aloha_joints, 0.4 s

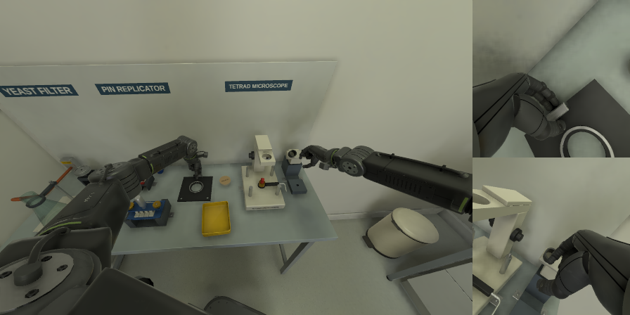R joints 93 37 -113 85 79 -14 34, 644 -83 191, 14 35 -93, 85 44 29, 16, tips 13 19 104, 13 59 105, 5 37 62, -9 34 55, -18 33 50. L joints 57 45 -68 56 67 -68 31, 566 381 19, -44 -17 -88, -83 -31 47, 23, tips 13 -21 104, 20 -56 105, 5 -57 105, -9 -34 55, -18 -33 50. Torso joints 780. Base. Camera 133 27 636, 69 23 -68, 32 -95 0
[0.997, 0.787, -1.184, 0.986, 1.175, -1.181, 0.547, 0.28, 0.013, -0.021, 0.104, 0.020, -0.056, 0.105, 0.005, -0.057, 0.105, -0.009, -0.034, 0.055, -0.018, -0.033, 0.050, 1.626, 0.653, -1.966, 1.479, 1.381, -0.252, 0.598, 0.20, 0.013, 0.019, 0.104, 0.013, 0.059, 0.105, 0.005, 0.037, 0.062, -0.009, 0.034, 0.055, -0.018, 0.033, 0.050, 0.780, 0.000, 0.000, 0.000]

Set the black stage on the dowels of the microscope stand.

[0.999, 0.778, -1.187, 0.973, 1.175, -1.187, 0.537, 0.15, 0.013, -0.025, 0.104, 0.020, -0.050, 0.105, 0.005, -0.049, 0.105, -0.009, -0.034, 0.055, -0.018, -0.033, 0.050, 1.626, 0.654, -1.966, 1.479, 1.381, -0.252, 0.599, 0.20, 0.012, 0.019, 0.104, 0.012, 0.060, 0.105, 0.005, 0.037, 0.062, -0.009, 0.034, 0.055, -0.017, 0.034, 0.049, 0.780, 0.000, 0.000, 0.000]
